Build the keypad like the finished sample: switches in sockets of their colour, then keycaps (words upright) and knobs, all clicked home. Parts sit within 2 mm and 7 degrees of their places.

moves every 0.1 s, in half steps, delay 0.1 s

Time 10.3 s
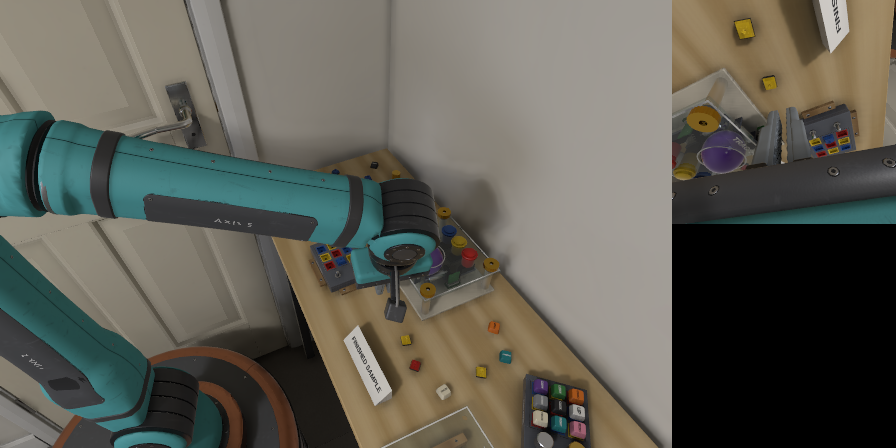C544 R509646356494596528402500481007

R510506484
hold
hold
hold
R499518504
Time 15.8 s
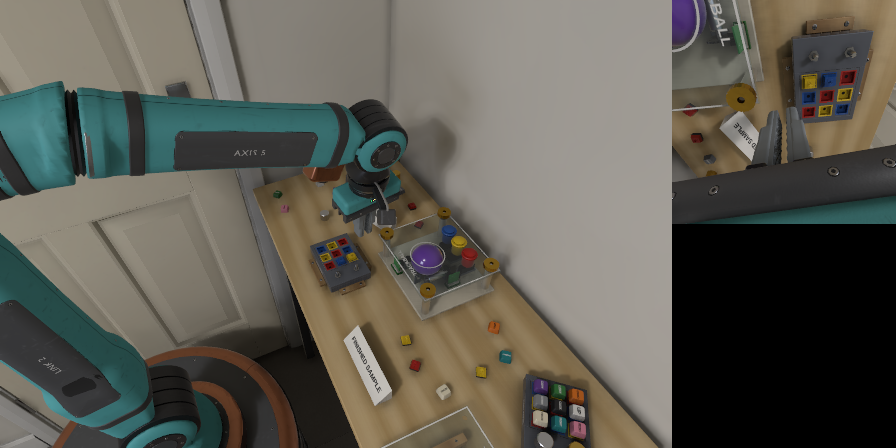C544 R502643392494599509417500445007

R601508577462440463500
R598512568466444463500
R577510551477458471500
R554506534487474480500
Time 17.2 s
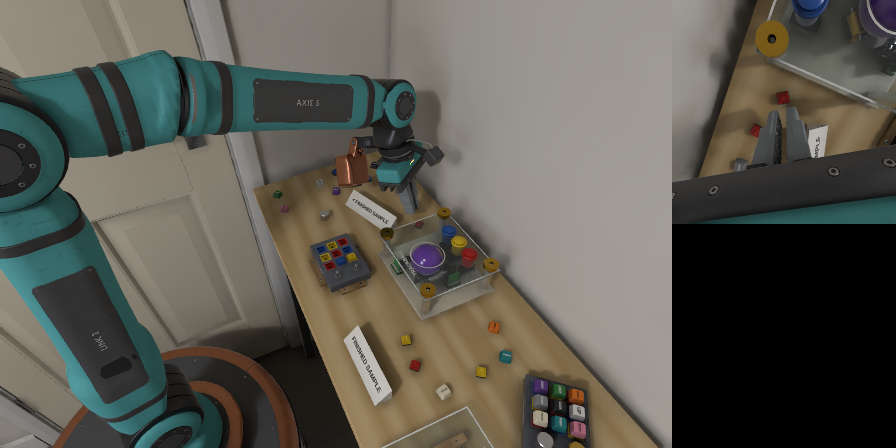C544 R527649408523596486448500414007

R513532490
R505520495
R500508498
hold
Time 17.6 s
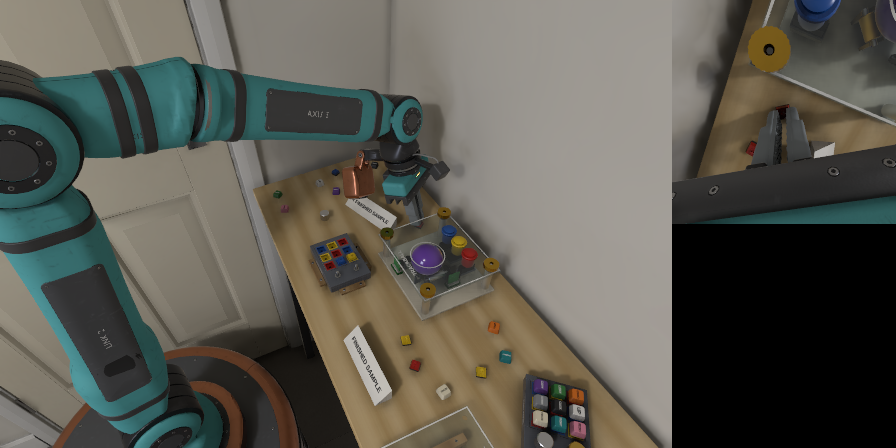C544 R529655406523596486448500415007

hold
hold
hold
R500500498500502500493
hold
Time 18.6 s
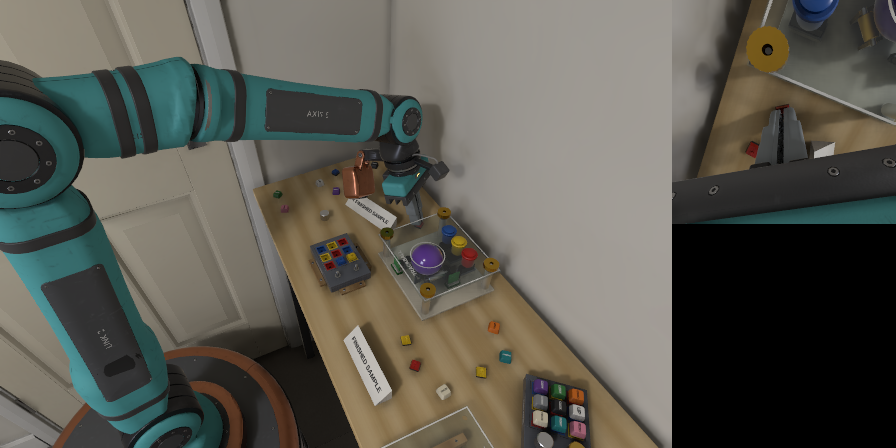C544 R529655406523596485447500415003

R479466493500504500500
R453466483500518500500
R423460473500534500500
R397454465500548500500
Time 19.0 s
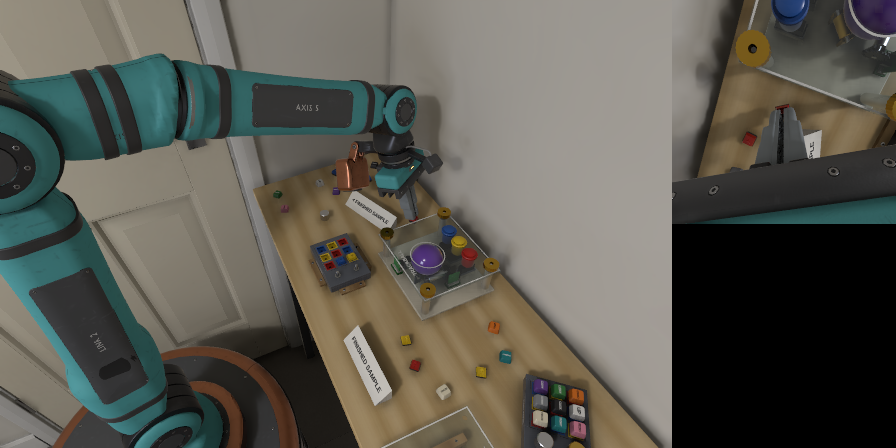C544 R524649405522596484442500419003

R378456458500556500500
R372472457500560500500
R370488459500560502500
R390504468500550502500
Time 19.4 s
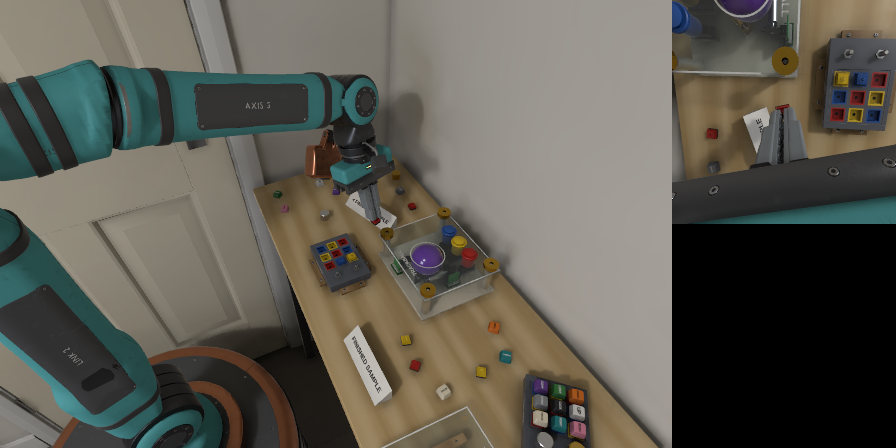C544 R503642397517596478418501443003

R420514478500532502500
R452518489500516502500
R477518495
R491514497
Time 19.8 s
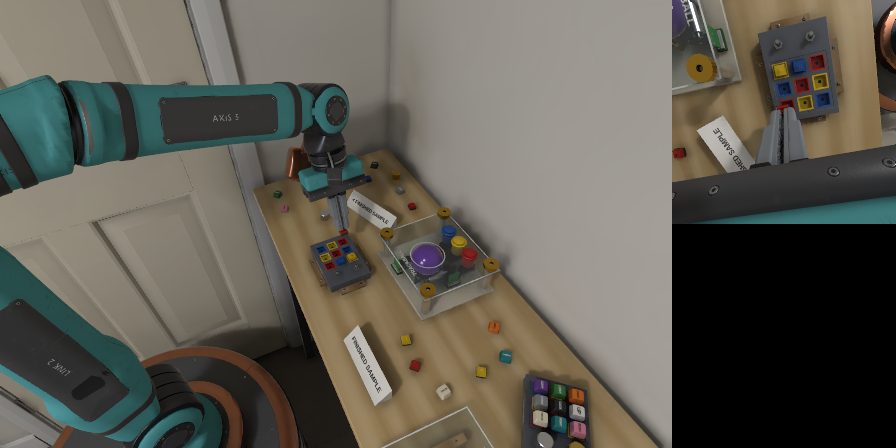C544 R490645394511596475408500460003

R498508498500502500500
hold
hold
hold
R500508498
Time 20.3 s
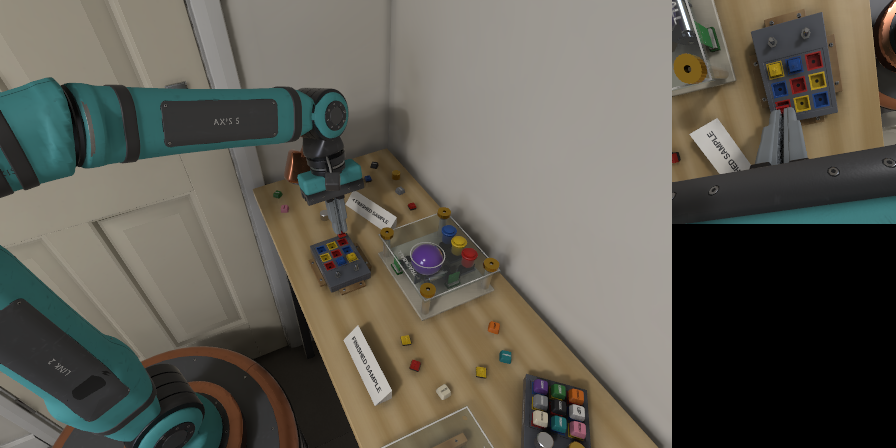C544 R489646394511596475408500461003

R502520498
R502524498
R500520498
R498518498
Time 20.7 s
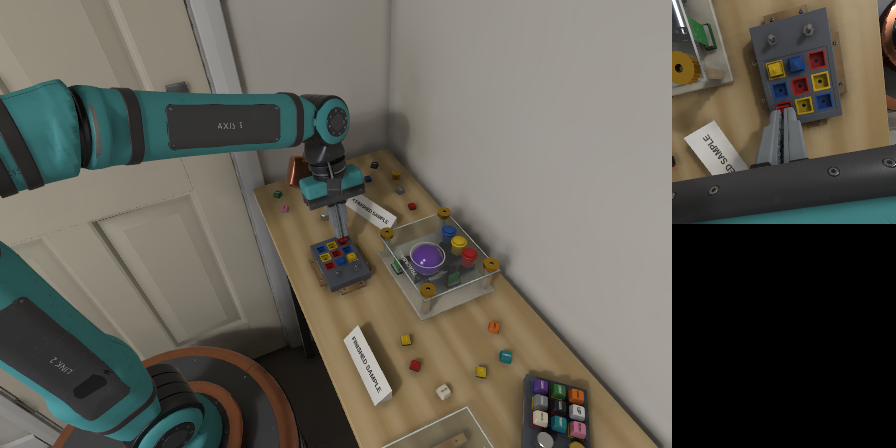C544 R489650394511596475408500461003

R498520498
R500524500
R500524500
R500514500
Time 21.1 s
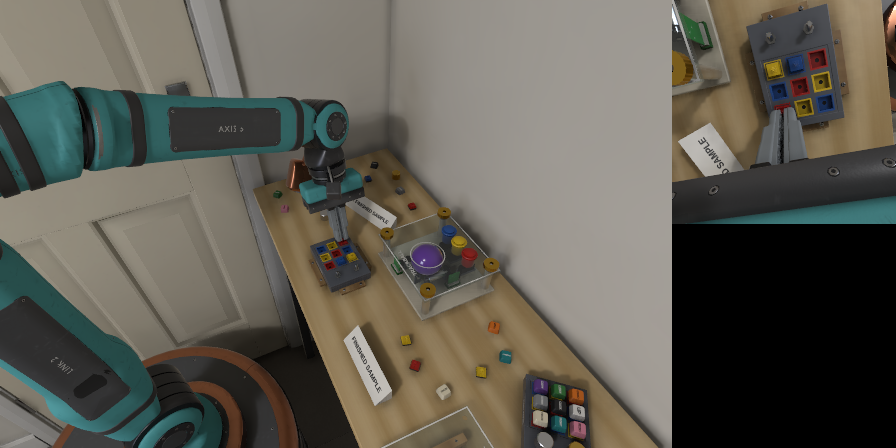C544 R489651393511596474408500461003

R500500500
R500498500
hold
hold
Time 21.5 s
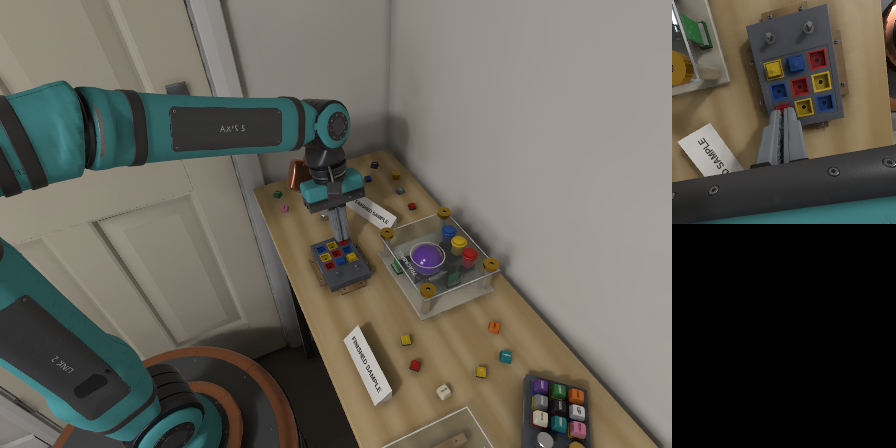C544 R489651393510596474408500461003

R498498498500500500500
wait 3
R498498498500500500510
R498498498500500500506
hold
hold
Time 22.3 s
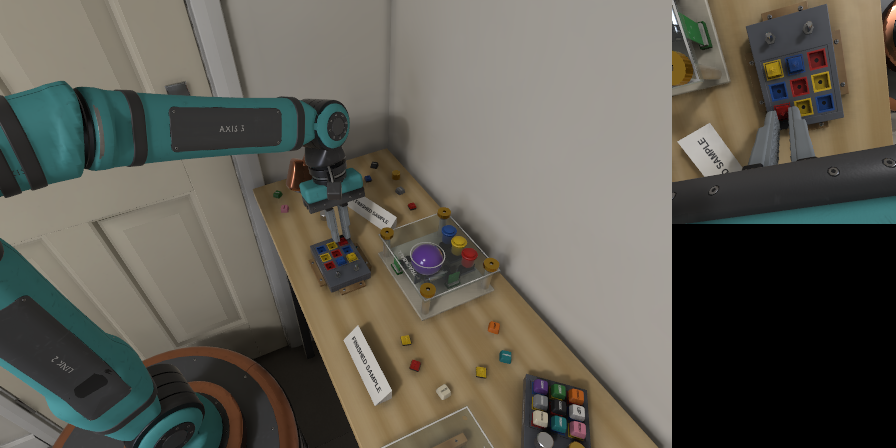C544 R489651393511596474408500461008

R500496500
R500482500
R500464502502500500500
R504460514504500499500
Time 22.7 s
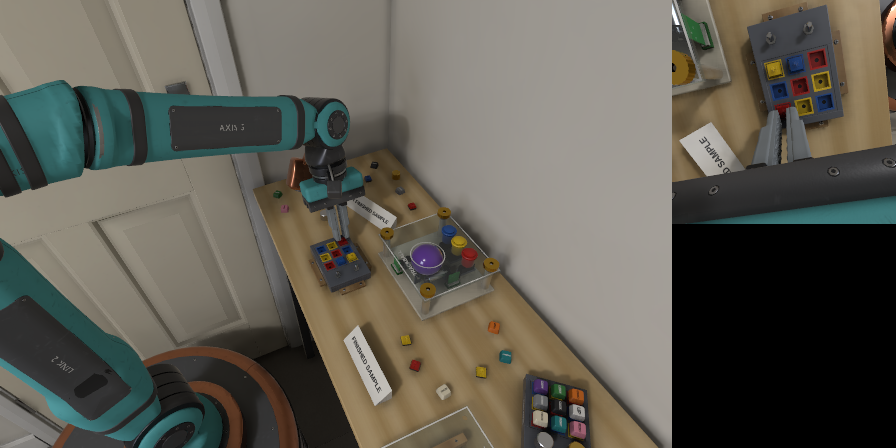C544 R489650393510596474408500461007

R509470531506500501500
R520482564515504506500
R529484593526506510500
R533484610534508513500
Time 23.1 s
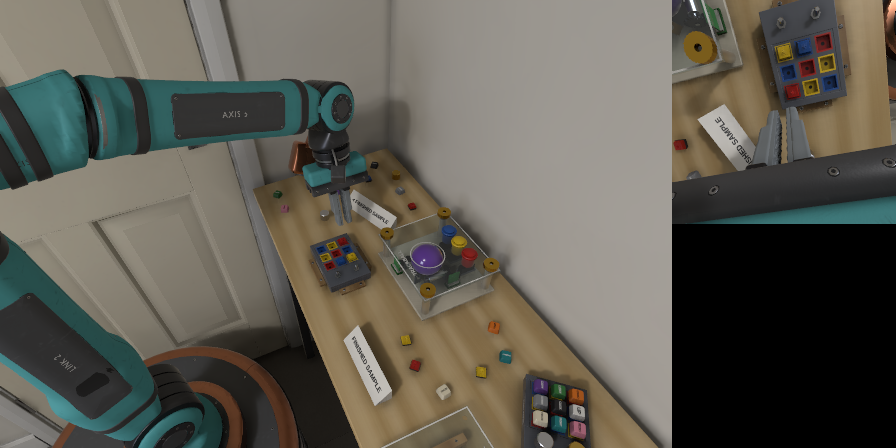C544 R492645401508598480407500462007

R534488616539508514500
R534494618539508514500
R537500620540510512500
R536506618540510512500
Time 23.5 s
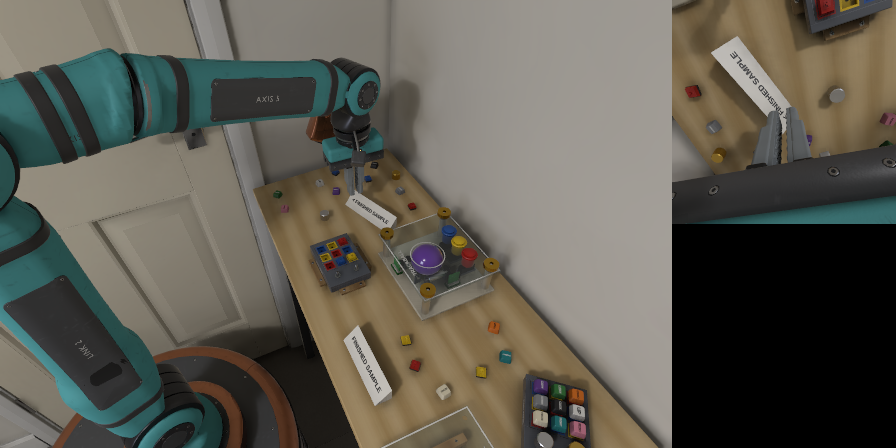C544 R498643422499600502406500467007

R534510616538510510500
R529512599532506509500
R522512576521504505500
R513506543512502502500
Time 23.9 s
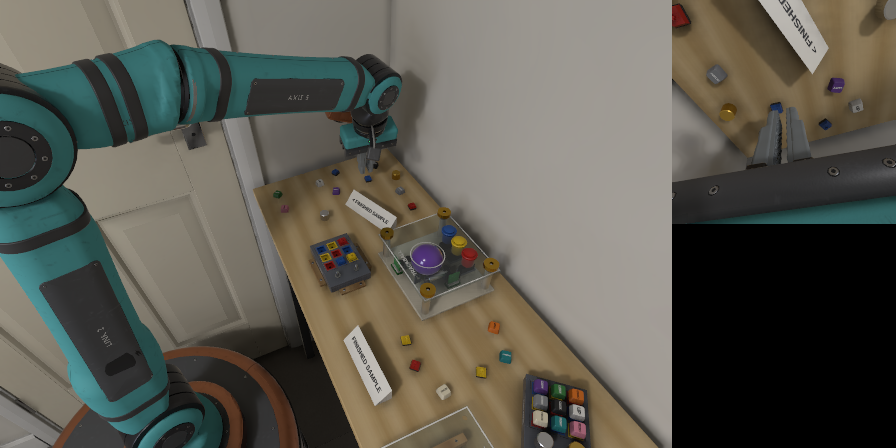C544 R503645440493598521404500472007

R503500520
hold
hold
hold
hold
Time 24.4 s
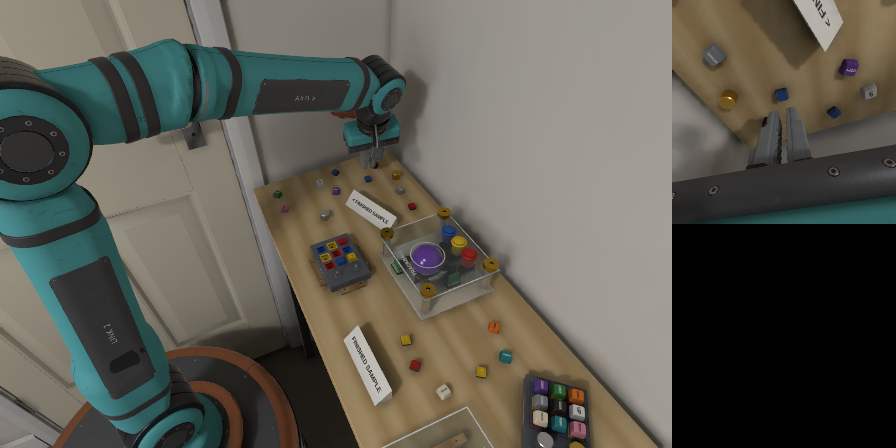C544 R505646446493596526404500473007

R498522500500498500500
R498544502500496500500
R498552502
R500536500
R500516498
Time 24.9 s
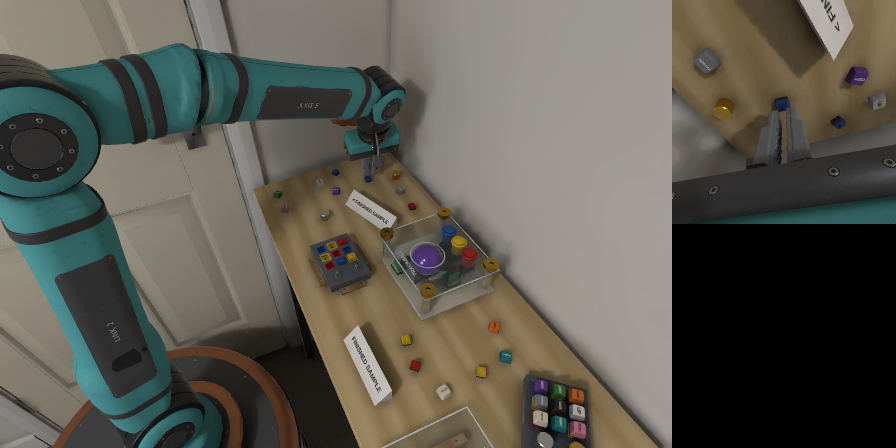C544 R505653446492596526404500471007

hold
hold
R498500498500498500493
hold
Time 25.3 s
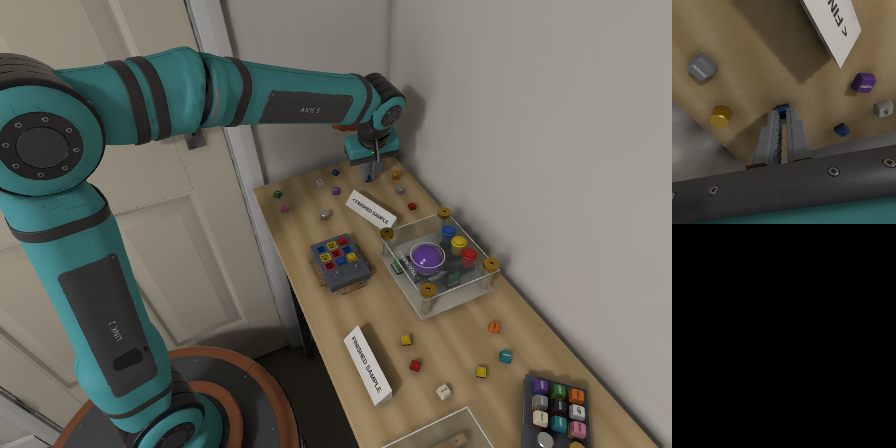C544 R505655446492596526404500471007

hold
hold
R500498500
R500486500
R497470496
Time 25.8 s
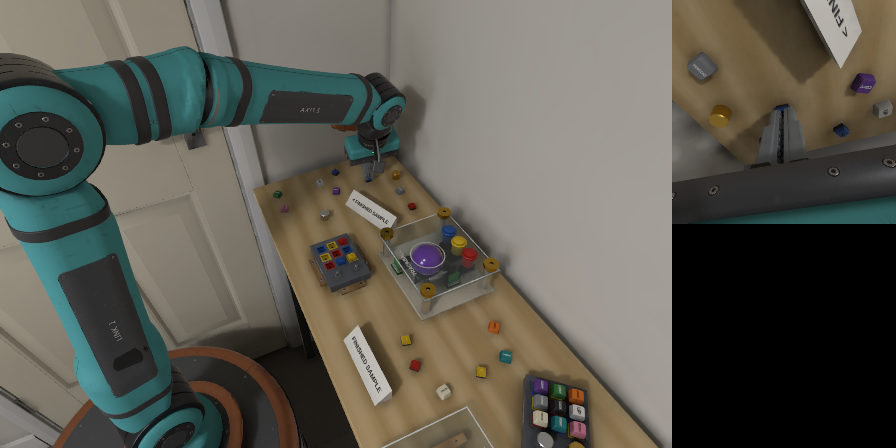C544 R505655446492596526405500470003

R493462483
R491462465
R485460431500498500500
R477454400500496500500
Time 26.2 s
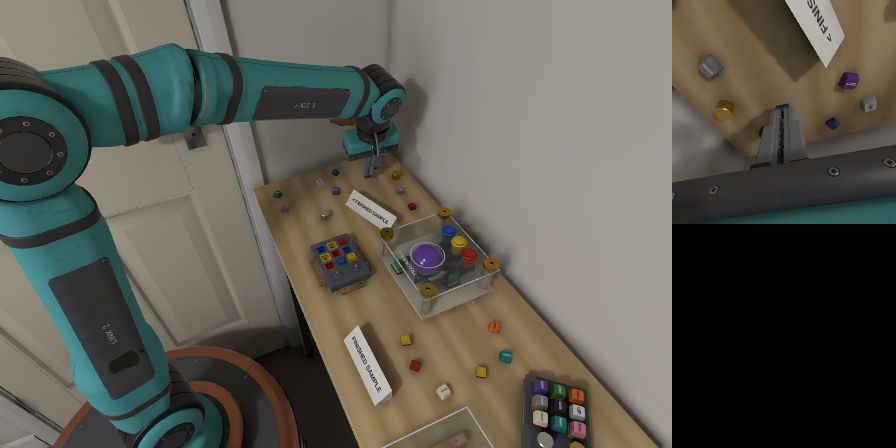C544 R504649443492596526405500470003

R470454369500492500500
R466464356500492500500
R464482348498492500500
R464496348498492500500
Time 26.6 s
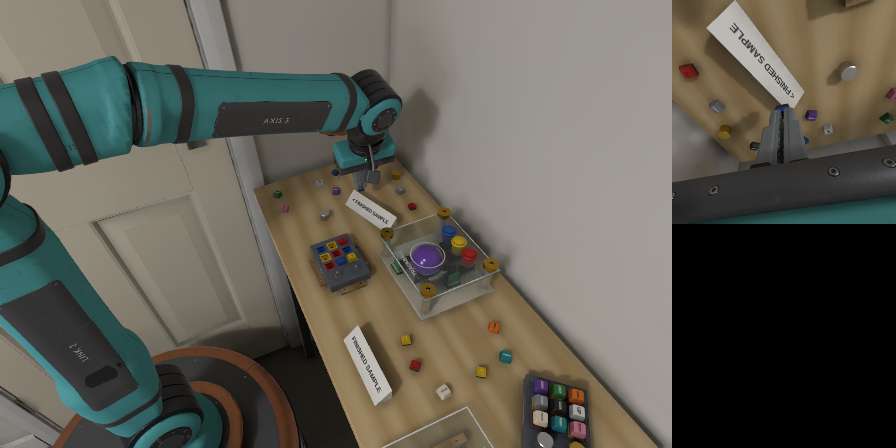C544 R499642420491596527406500466003

R465506352498492500500
R468512361498492500500
R475514393
R482512426
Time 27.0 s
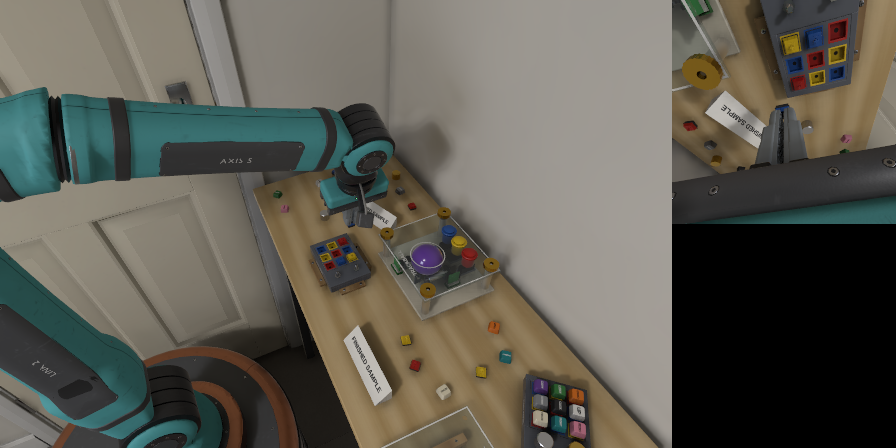C544 R493643394489596526408500461003

R490512463
R495512483
R497508496
hold
